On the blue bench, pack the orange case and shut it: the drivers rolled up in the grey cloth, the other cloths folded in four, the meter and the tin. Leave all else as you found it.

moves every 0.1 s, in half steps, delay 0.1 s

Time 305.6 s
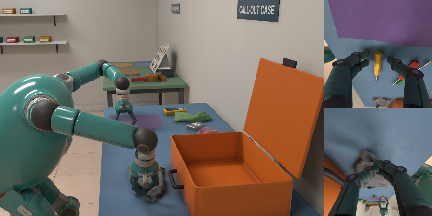C516 R483646515494590543401500486000t500495645i512500646m488504646e414576502 L451650680504596473599500513040t500529646i512472647m488472647e414583762

L500464496508500500500
L500460494508500502500
L500460494508500502500
L500460494510500503500
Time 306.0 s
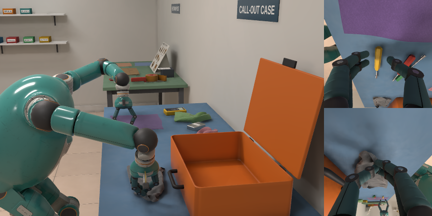C516 R483646515494590543401500486000t500495645i512500646m488504646e414576502 L452643680503597477599500513040t500529646i512472647m488472647e416581760

L500466496508502500500
L500480498504502500500
hold
hold
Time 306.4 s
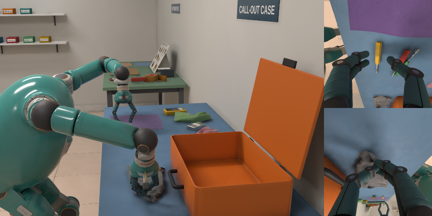C516 R483646515494590543401500486000t500495645i512500646m488504646e414576502 L452636679503598482599500513040t500529646i512472647m488472647e419578758

L502500496i500499500
L510490473506498500500t500509500i500491500m500491500
L517478449510498503500t500517500i500483500m500483500
L520472439512500503500t500524500i500476500m500476500e566476432
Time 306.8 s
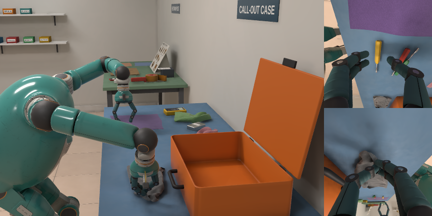C516 R483645515494590542401500486000t500495645i512500646m488504646e414576502 L452635677502599484599500513043t500531646i512471647m488471647e422577755

L518472437512500501500
L518472437510500501500m500489499
L520472439510500503500m500496499
L520472439512500501500i500499500
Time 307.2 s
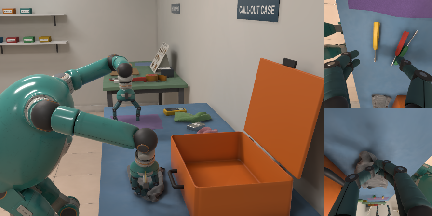C516 R483646515494590542401500486000t500495645i512500646m488504646e414576502 L457629663501600493599500513088t500553646i512448647m488448647e436573740

L520474437510500501500
L518482429506498500500
L519492423
L519496419
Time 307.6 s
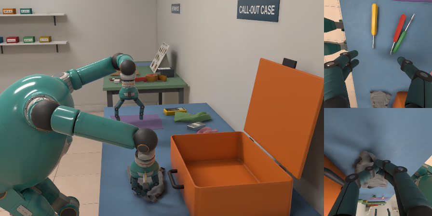C516 R483646515494590542401500486000t500495645i512500646m488504646e414576502 L461624649500600500599500514090t500554646i512447647m488447647e445569722

L517496419
L517496419
L519498419
L519496419
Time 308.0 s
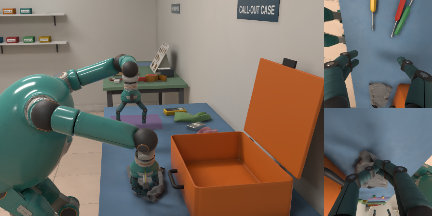C516 R483646515494590542401500486000t500495645i512500646m488504646e414576502 L465623631500600501599500514090t500554646i512447647m488447647e450569704

L517496419
L517496419
L519496421
L519496421
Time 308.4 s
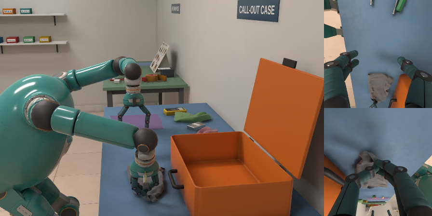C516 R483646515494590542401500486000t500495645i512500646m488504646e414576502 L469622613500600501599500514090t500554646i512447647m488447647e450569685

L517498425
L509498452
hold
L500500500498500500500
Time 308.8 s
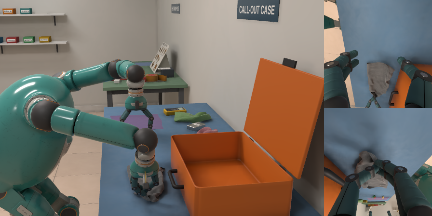C516 R483646515494590542401500486000t500495645i512500646m488503646e414576502 L472622598500600501599500514090t500554646i512447647m488447647e447570668

L500500502
hold
hold
hold
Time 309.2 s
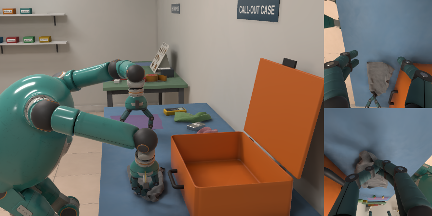C516 R483646515494590543401500486000t500495645i512500646m488503646e414576502 L472622599500600500599500514090t500554646i512447647m488447647e448570669

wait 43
R500496502 L500500502
R497474512502500500500 L499496510494500500500
R497450522506500500500 L499492520486500497500
R496440528506500500500 L498490526482502497500
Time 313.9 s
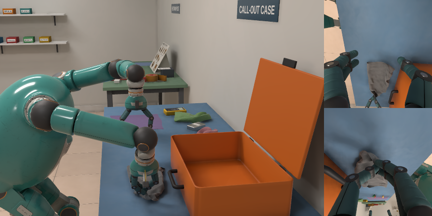C516 R483643516494590543401500486000t500495645i512500646m488503646e413575502 L472621599500600498599500514090t500554646i512447647m488447647e448570671

R494440528506500502500 L496490526484502499500
R494440526506500502500 L497488524484500499500
R496440526508500500500 L499490524484500497500e505496558
R496440526508500500500 L499490524484500497500
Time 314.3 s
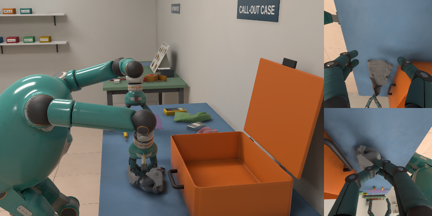C516 R482630522494588547401500487000t500495645i512500646m488503646e411572502 L472619604502599486599500513090t500554646i512447647m488447647e451570685

R494440526506500500500 L497490524484500499500
R494442526506500502500 L497492524484500499500
R496442528506500502500 L497490524484500499500
R496440528508500500500 L499490524484500499500
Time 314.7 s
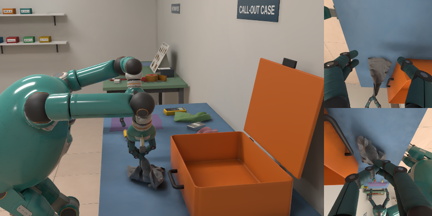C516 R481617528493586551401500487000t500495645i512500646m488503646e410570502 L471617609504596474599500513090t500554646i512447647m488447647e451570697

R494440526508500500500 L498490526482500497500
R494440526506500502500 L496492526482502497500
R496442528506500502500 L497492524484502499500
R498450534508500500500 L499494524484500499500
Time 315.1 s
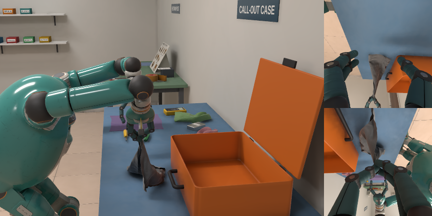C516 R480603534493583555401500487000t500495645i512500646m488503646e410570502 L470615615506592461599499513090t500554646i512447647m488447647e450573709

R498458540508498500500 L498494526482500499500
R497460544508498500500 L498496528482500499500
R497460546508500502500 L500496528482500497500
R497460546508500502500 L500496528484500497500
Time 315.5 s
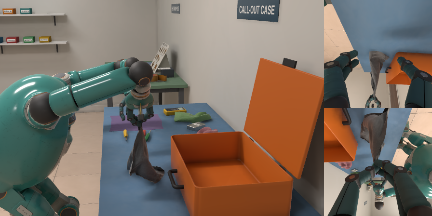C516 R479593543492580560401500487000t500496644i512500646m488503646e413571503 L470613620506586449599500513090t500554646i512447647m488447647e448578721

R497460544508500500500 L498496528484500499500
R497458544508500500500 L498498526482500499500
R499458546510500501500 L498498526482500497500
R499460546508500502500 L500496528482500497500
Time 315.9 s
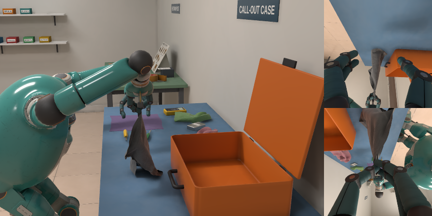C516 R479584553492576564401500487000t500496644i512500646m488503646e417572504 L470612626508579439599500513090t500554646i512447647m488447647e444583731

R497460544508500502500 L500496526482500499500
R497460544508500500500e523496511 L498498526482500499500
R497460544508500500500 L498496526482502497500
R497460544508500500500 L498496528482502497500
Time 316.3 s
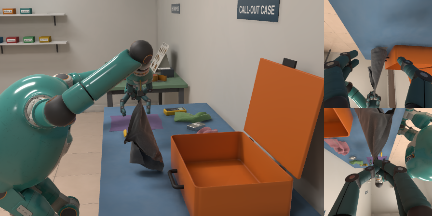C516 R478575563491572568401500487000t500496644i512500646m488503646e423573506 L470611631509569429599500513090t500554646i512447647m488447647e438588741

R499460544508500500500 L498498528484500497500
R499460544508500500500 L500498526482500499500
R497460544510500501500 L498496526482500499500
R497460544510500501500 L498498526482500497500
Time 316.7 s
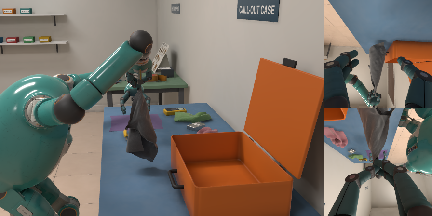C516 R478565573490568572401500487000t500496644i512500646m488503646e429573510 L469610637510559420599500513090t500554646i512447647m488447647e432594749

R497462542508500500500 L499498524484500497500
R500478526 L499498516490500499500
hold
R500500498
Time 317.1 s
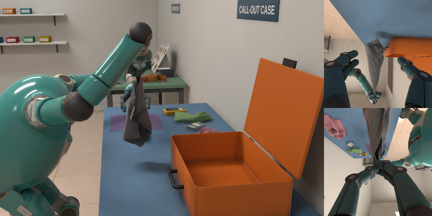C516 R477558581490565576401500487000t500496644i512500646m488503646e435572513 L469609642511550414599500513090t500554646i512447647m488447647e426598755

hold
hold
hold
R500500500
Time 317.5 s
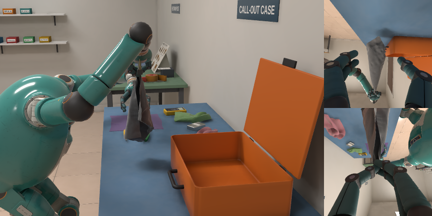C516 R477558581490564576401500487000t500496644i512500646m488503646e434572513 L469609642511550414599500513090t500554646i512447647m488447647e426598755

hold
hold
hold
hold
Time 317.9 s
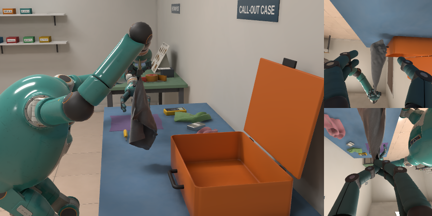C516 R477558581490564576401500487000t500496644i512500646m488503646e434572513 L469609642511550414599500513090t500554646i512447647m488447647e426598755

hold
hold
hold
hold
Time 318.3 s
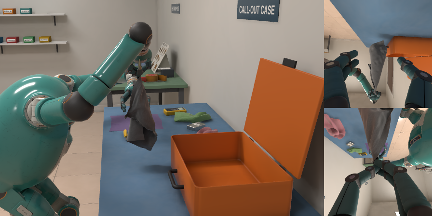C516 R477558581490564576401500487000t500496644i512500646m488503646e434572513 L469609642511550414599500513090t500554646i512447647m488447647e426598755

hold
hold
hold
hold
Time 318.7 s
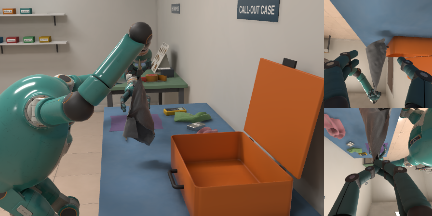C516 R477558581490564576401500487000t500496644i512500646m488503646e434572513 L469609642511550414599500513090t500554646i512447647m488447647e426598755

hold
hold
hold
hold
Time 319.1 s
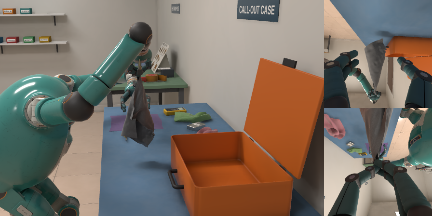C516 R477558581490564576401500487000t500496644i512500646m488503646e434572513 L469609642511550414599500513090t500554646i512447647m488447647e426598755

hold
hold
hold
hold
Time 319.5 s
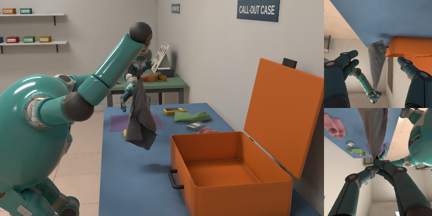C516 R477558581490564576401500487000t500496644i512500646m488503646e434572513 L469609642511550414599500513090t500554646i512447647m488447647e426598755

hold
hold
hold
hold
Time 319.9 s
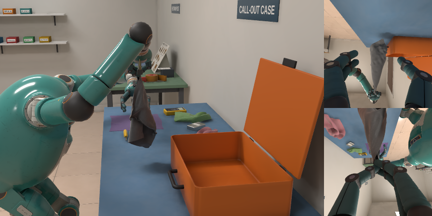C516 R477558581490564576401500487000t500496644i512500646m488503646e434572513 L469609642511550414599500513090t500554646i512447647m488447647e426598755

hold
hold
hold
hold
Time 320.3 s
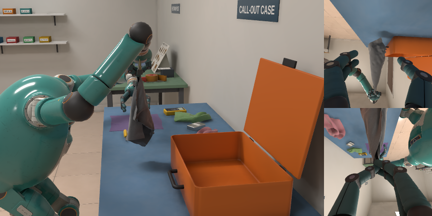C516 R477558581490564576401500487000t500496644i512500646m488503646e434572513 L469609642511550414599500513090t500554646i512447647m488447647e426598755

hold
hold
hold
hold
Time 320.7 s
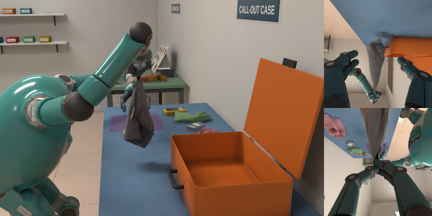C516 R477558581490564576401500487000t500496644i512500646m488503646e434572513 L469609642511550414599500513090t500554646i512447647m488447647e426598755

hold
hold
hold
hold
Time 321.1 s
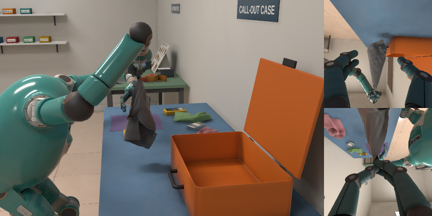C516 R477558581490564576401500487000t500496644i512500646m488503646e434572513 L469609642511550414599500513090t500554646i512447647m488447647e426598755

hold
hold
hold
hold
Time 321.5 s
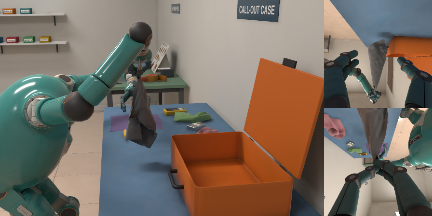C516 R477558581490564576401500487000t500496644i512500646m488503646e434572513 L469609642511550414599500513090t500554646i512447647m488447647e426598755

hold
hold
hold
hold
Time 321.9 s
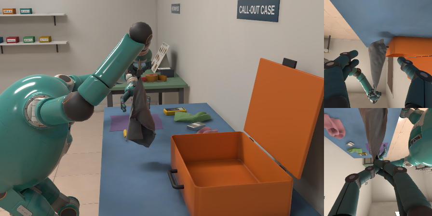C516 R477558581490564576401500487000t500496644i512500646m488503646e434572513 L469609642511550414599500513090t500554646i512447647m488447647e426598755

hold
hold
hold
hold
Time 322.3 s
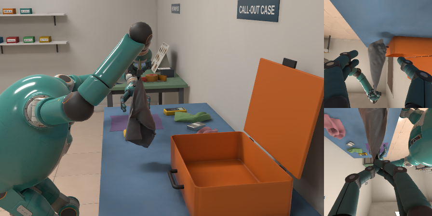C516 R477558581490564576401500487000t500496644i512500646m488503646e434572513 L469609642511550414599500513090t500554646i512447647m488447647e426598755

hold
hold
hold
hold
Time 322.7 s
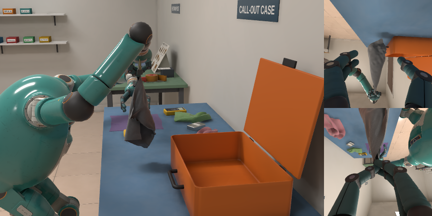C516 R477558581490564576401500487000t500496644i512500646m488503646e434572513 L469609642511550414599500513090t500554646i512447647m488447647e426598755

hold
hold
hold
hold
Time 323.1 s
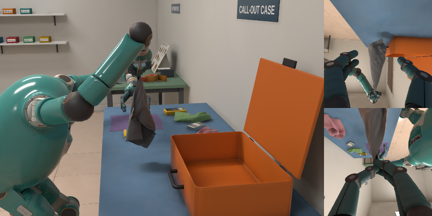C516 R477558581490564576401500487000t500496644i512500646m488503646e434572513 L469609642511550414599500513090t500554646i512447647m488447647e426598755

R493504522 L500502508510500501500e502480498
R486508541 L499502518520500503500e500466502
R481508549 L499502522522500503500
R481508549 L497504522522500503500
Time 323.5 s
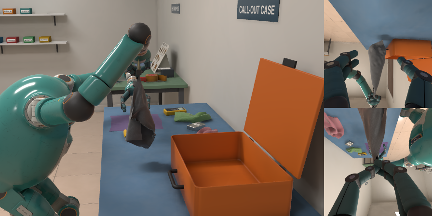C516 R476559586490564576401500487000t500496644i512500646m488503646e435573513 L469610644511556418599500513090t500554646i512447647m488447647e426595755

R483508549 L497504520524500503500
R483508547 L499504520524500503500
R483508547 L499502520524500503500
R483510543500498502500 L497504518524500503500
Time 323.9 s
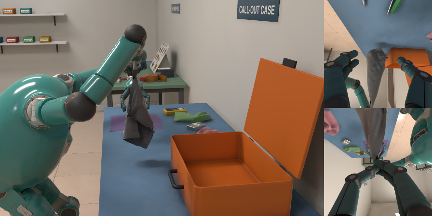C516 R472561596490564576401500487000t500496644i512500646m488503646e436573514 L468611649509569429599500513090t500554646i512447647m488447647e427589753

R491522517498498502500 L500506506522500501500
R501534488498500500500 L502508494518500501500
R504540472496500500500 L501508488518500503500
R502540472496500500500 L501506486518500503500
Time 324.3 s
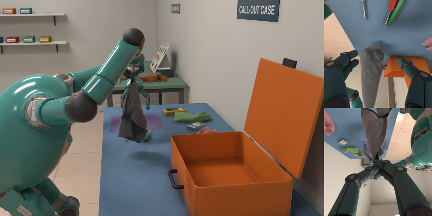C516 R470565601489565575401500486000t500496644i512500646m488503646e436574514 L468613651508580441599500513090t500554646i512447647m488447647e430584750

R504540474496500500500 L501508488518500503500
R504540472494500500500 L501508490518500501500
R504540472 L501508490518500501500
R504540474496500498500 L503508488518500503500
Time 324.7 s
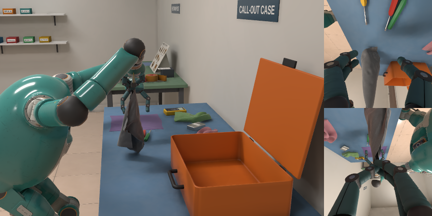C516 R470574594489568573401499486000t500496644i512500646m488503646e430575509 L468615648506588452599500513090t500554646i512447647m488447647e436581743

R504540474494500498500 L503508488518500503500
R504538472494500500500 L501508490518500503500
R504534468494500500500 L501508488516500501500
R504532464494500500500 L501510484514498501500
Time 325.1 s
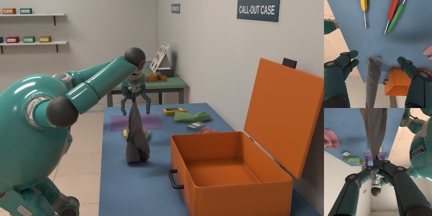C516 R471583588490570570401500486000t500496644i512500646m488503646e423575506 L469616646504593465599500513090t500554646i512447647m488447647e440578735

R504532462494500500500 L501510484512498501500
R506530460494500500500 L503512484512500501500
R506528462494500500500 L503512484510500501500
R504530462494500500500 L501510484510500503500
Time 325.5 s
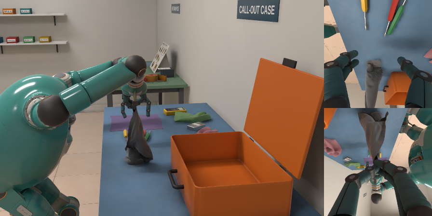C516 R472590580490573567401500486000t500496644i512500646m488503646e417573504 L469619643504597474599500513090t500554646i512447647m488447647e444576728

R504532460494500500500 L501510486512500503500
R504530460494500500500 L503510484512500501500
R504530462494500500500 L503512484512500501500
R506530462494500498500 L501512484510500501500
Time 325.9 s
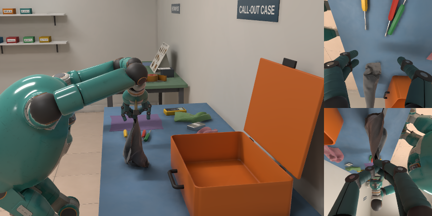C516 R473597571491576564401499486000t500496644i512500646m488503646e413571503 L470621640502598482599500513090t500554646i512447647m488447647e447575721

R506530462494500498500 L501510484510500501500
R504530460492500500500 L501510486512500503500
R504530462492500500500 L503512484512500503500
R506532462494500500500 L503512484512500501500
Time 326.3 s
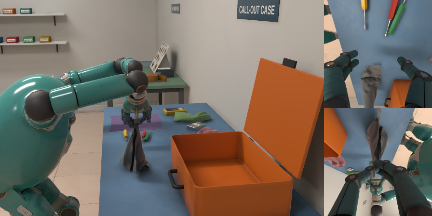C516 R475604563491579561401500486000t500496644i512500646m488504646e409569503 L470624637501600491599500513090t500554646i512447647m488447647e449574714

R506530460494500500500 L501512484510500501500
R504528464494500500500 L501510486510500501500
R501518478 L500506492
L500502498502500500500
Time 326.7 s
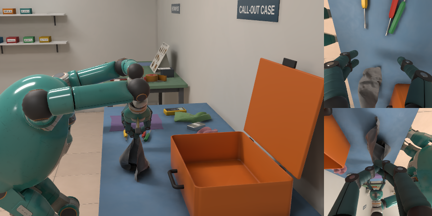C516 R476611554491582557401499486000t500496644i512500646m488504646e408568503 L470626634500600499599500513090t500554646i512447647m488447647e451574706

hold
hold
hold
hold
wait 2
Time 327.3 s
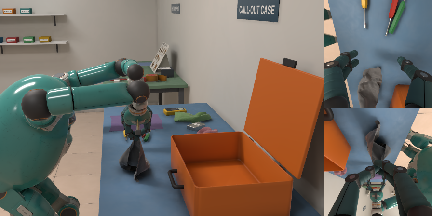C516 R476612553492582557401499486000t500496644i512500646m488504646e408568503 L470626634500600500599500513090t500554646i512447647m488447647e451574706

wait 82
L505510478t500494500i500505500m500505500
L509520456t500487500i500512500m500512500
L511524449i500512500m500512500
L511522451i500512500m500512500
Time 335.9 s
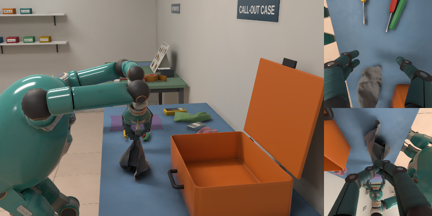C516 R476612553492582557401499486000t500496644i512500646m488504647e408568503 L471629629500600500599500513080t500549646i512452647m488451647e452575701

L509522452t500496500i500512500m500512500
L509522452t500497500i500512500m500512500
L509522450t500494500i500512500m500512500
L509522450t500489500i500511500m500511500
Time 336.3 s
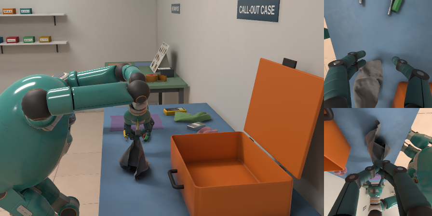C516 R476612553492582557401499486000t500496644i512500646m488504647e408568503 L473634618500600500599500513058t500541646i512466647m488466647e453578690

L509522450t500488500i500505500m500505500
L509524454t500488500i500504500m500504500
L506524468t500496499i500505499m500504499
L503522482t500497500i500502500m500502500
